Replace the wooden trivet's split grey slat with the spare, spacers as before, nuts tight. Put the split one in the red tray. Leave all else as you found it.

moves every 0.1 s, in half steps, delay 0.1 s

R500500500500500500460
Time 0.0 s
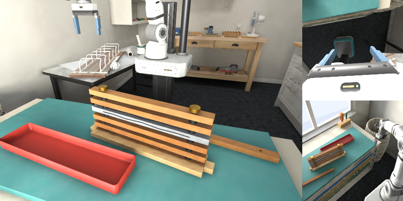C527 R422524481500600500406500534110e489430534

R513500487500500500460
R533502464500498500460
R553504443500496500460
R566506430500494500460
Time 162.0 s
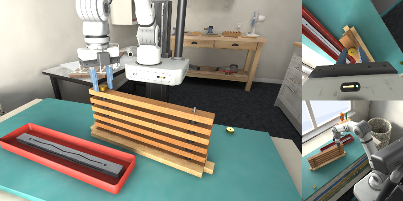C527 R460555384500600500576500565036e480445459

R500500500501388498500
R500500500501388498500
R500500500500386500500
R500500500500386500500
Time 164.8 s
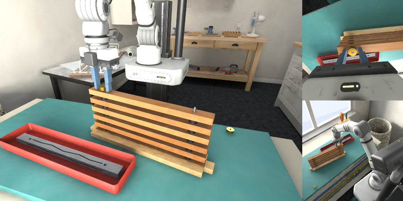C527 R460555384500600500589500454035e480446459

hold
hold
hold
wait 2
R502500501500546500500
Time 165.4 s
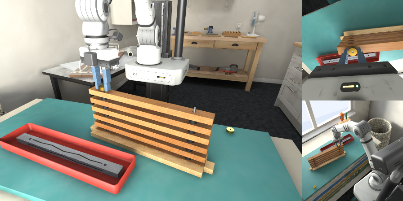C527 R460555384500600500589500454027e480446459

R502500501500592500500
R500500500500612500500
R500500500500612500500
R500500500500612500500
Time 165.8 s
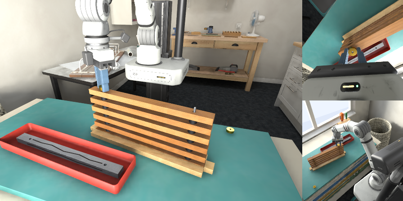C527 R460555384500600500543500410027e480446459

R500500500500612500500
R500500500500614500500
R500500500499614502500
R500500500499612502500
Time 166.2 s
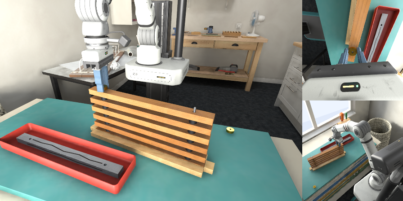C527 R460555384500600500472500404027e480446459

R500500500500612500500
R500500500500614500500
R500500500499614502500
R500500500499612502500
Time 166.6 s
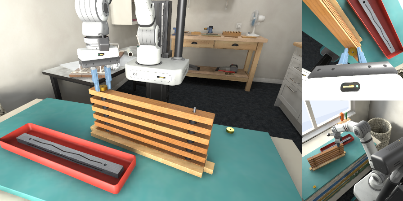C527 R460556384500600500410500456027e480446459

R500500500499612502500
R500500500499612502500
R500500500499612502500
R500500500499614502500
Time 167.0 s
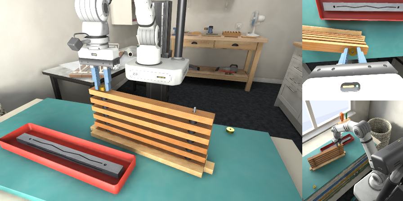C527 R460556384500600500412500547027e480446459

R500500500500614500500
R502498501500612500500
R502498501500612500500
R502498501500612500500
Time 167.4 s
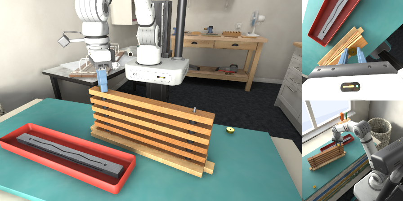C527 R460556384500600500466500594027e480446459

R500498500500614500500
R500498500500614500500
R500498500500612500500
R502498501500612500500
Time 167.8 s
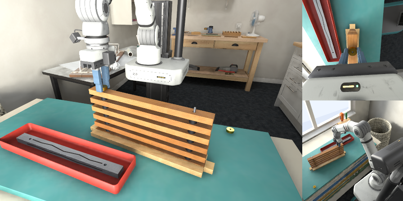C527 R460556384500600500556500583027e480446459

R502498501500614500500
R500498500500614500500
R500498500500604500510
R500498500500566500509
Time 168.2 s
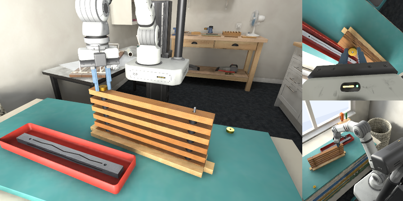C527 R460556384500600500597500524027e480446459

hold
R502500501500504500500
hold
hold
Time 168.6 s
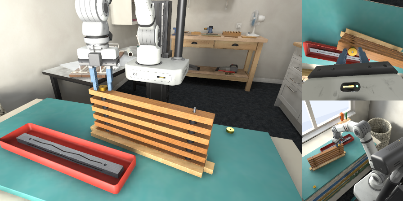C527 R460556384500600500600500495036e480446459

R500500500500492500500
R500500500500454500500
R500500500500412500500
R499498502500390500500
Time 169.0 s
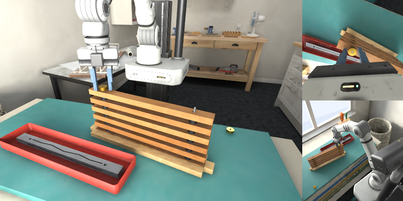C527 R460556384500600500596500528036e480446459

R499498502500388500500
R500500500500388500500
R500500500500388500500
R500500500500386500500
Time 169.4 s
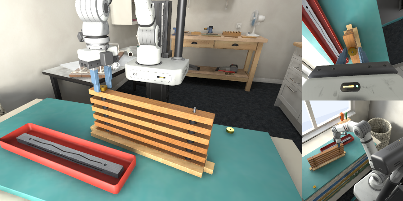C527 R460556384500600500553500585036e480446459

R500500500500386500500
R500500500500388500500
R500500500500388500500
R500498500500388500500
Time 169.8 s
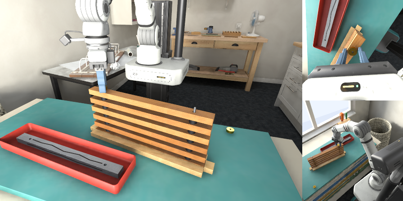C527 R460556384500600500462500593036e480446459

R500498500502388501500
R500500500502388501500
R500500500500388500500
R499500502500386500500
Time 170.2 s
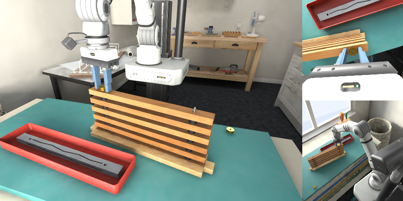C527 R460556384500600500410500544036e480446459

R501500503500386500500
R502500501500388500500
R500498500500388500500
R500498500502388501500
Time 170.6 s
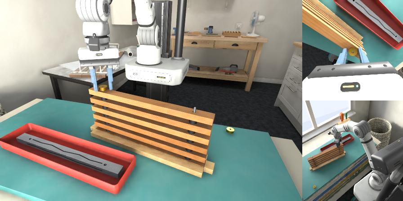C527 R460556384500600500407500463036e480446459

R500500500502388501500
R500500500500388500500
R500500500500386500500
R500500500500386500500
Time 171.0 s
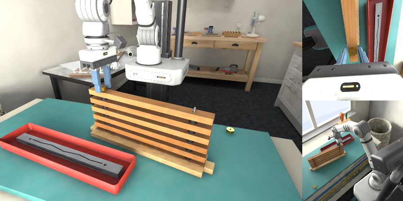C527 R460556384500600500465500406036e480446459

R500500500500388500500
R500500500500388500500
R500498500500388500500
R500498500500388500500
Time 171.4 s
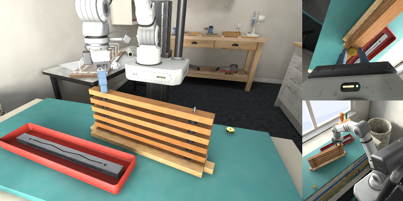C527 R460556384500600500546500411036e480446459

R500500500500394500500
R499500502500434500500
R500500500500476500500
hold
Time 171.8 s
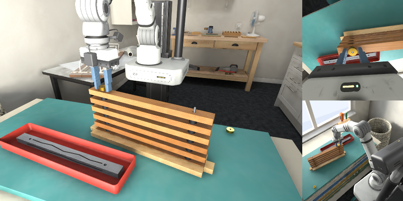C527 R460556384500600500589500454036e480446459

R500500500500500500464
hold
hold
hold
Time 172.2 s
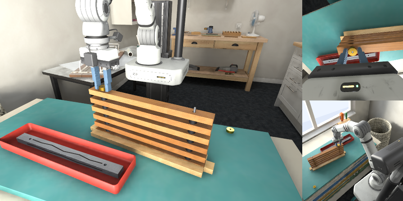C527 R460556384500600500589500454028e480446459

hold
hold
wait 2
R502500501500546500500
R502500501500594500500
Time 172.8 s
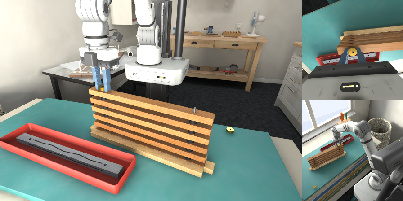C527 R460556384500600500587500451026e480446459

R500500500500612500500
R500500500500612500500
R500500500500612500500
R500500500500614500500
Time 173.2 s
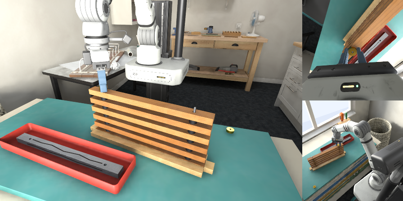C527 R460556384500600500524500403026e480446459

R500500500500614500500
R500500500500612500500
R500500500499612502500
R500500500499614502500
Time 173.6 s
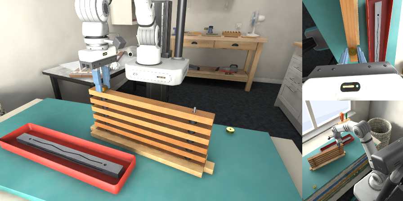C527 R460556384500600500444500417026e480446459

R500500500499614502500
R500500500499614502500
R500500500499614502500
R500500500499614502500
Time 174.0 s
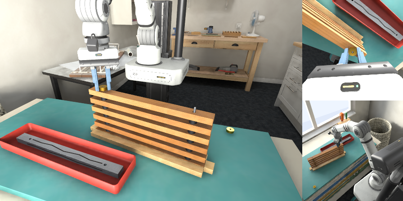C527 R460556384500600500400500497026e480446459

R500500500500612500500
R500500500500612500500
R500500500500614500500
R500498500500614500500
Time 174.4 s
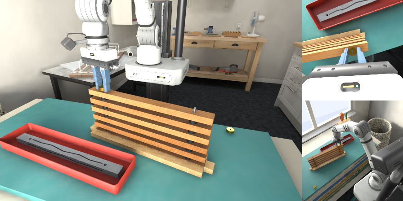C527 R460556384500600500430500571026e480446459

R500498500499614502500
R500498500499614502500
R500498500500614500500
R500498500500614500500
